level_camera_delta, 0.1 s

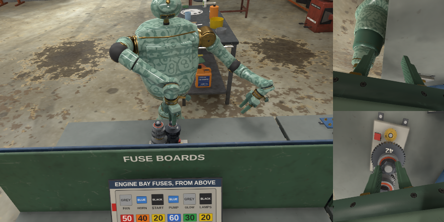R -8 789 963, 0 100 0, 40 0 -92, 29. L 445 936 1241, -58 81 5, -9 -1 -100, 57. Base. Camera 1018, -3 60 80, 100 5 0

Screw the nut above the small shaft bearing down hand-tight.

R500501500500500500471 L500500500 B500500500
